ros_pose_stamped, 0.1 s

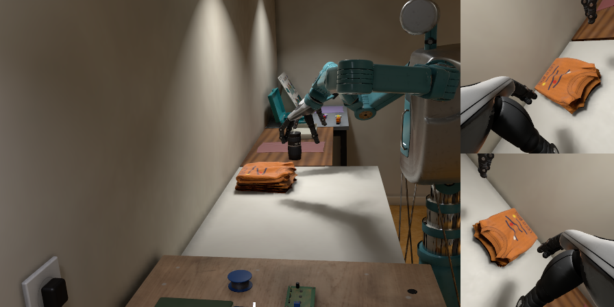R 488 -133 216, -2 0 -100, 97 25 -2, 96, tips 15 -13 123, 21 106 124, 4 106 125. L 489 129 216, -2 1 -100, -97 25 3, 96, tips 16 12 123, 21 -106 124, 4 -106 125. Base. Camera 261 1761 609, 28 -93 -25, -96 -27 -7
right_pose: {position: {x: 0.4882, y: -0.1335, z: 0.2155}, orientation: {x: -0.612, y: -0.791, z: 0.008, w: 0.007}}
right_gripper: {position: 0.0960}
right_thumb: {thumb_x: 0.0148, thumb_y: -0.0125, thumb_z: 0.1227}
right_index: {index_x: 0.0212, index_y: 0.1058, index_z: 0.1241}
right_middle: {middle_x: 0.0041, middle_y: 0.1063, middle_z: 0.1254}
left_pose: {position: {x: 0.4895, y: 0.1287, z: 0.2155}, orientation: {x: 0.611, y: -0.792, z: -0.010, w: 0.008}}
left_gripper: {position: 0.0960}
left_thumb: {thumb_x: 0.0155, thumb_y: 0.0121, thumb_z: 0.1231}
left_index: {index_x: 0.0212, index_y: -0.1061, index_z: 0.1241}
left_middle: {middle_x: 0.0043, middle_y: -0.1063, middle_z: 0.1252}
base: {forward: 0.0000, left: 0.0000, turn_left: 0.000}

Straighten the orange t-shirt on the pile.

right_pose: {position: {x: 0.4738, y: -0.1434, z: 0.2205}, orientation: {x: -0.609, y: -0.793, z: 0.001, w: 0.002}}
right_thumb: {thumb_x: 0.0149, thumb_y: -0.0124, thumb_z: 0.1227}
right_index: {index_x: 0.0213, index_y: 0.1060, index_z: 0.1246}
right_middle: {middle_x: 0.0040, middle_y: 0.1069, middle_z: 0.1254}
left_pose: {position: {x: 0.4746, y: 0.1395, z: 0.2195}, orientation: {x: 0.607, y: -0.794, z: -0.004, w: 0.005}}
left_gripper: {position: 0.0955}
left_thumb: {thumb_x: 0.0154, thumb_y: 0.0125, thumb_z: 0.1231}
left_index: {index_x: 0.0211, index_y: -0.1060, index_z: 0.1241}
left_middle: {middle_x: 0.0043, middle_y: -0.1061, middle_z: 0.1252}
base: {forward: 0.0000, left: 0.0002, turn_left: 0.000}
